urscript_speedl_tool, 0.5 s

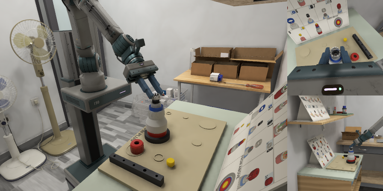R 25 211 535, 46 63 -63, -80 -1 -59, 30. Camera 394, -2 38 93, 100 6 0

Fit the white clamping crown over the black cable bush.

speedl(in_tool([-0.016, -0.001, 0.012, 0.01, 0.00, -0.01]), a=5)
rq_move(198)
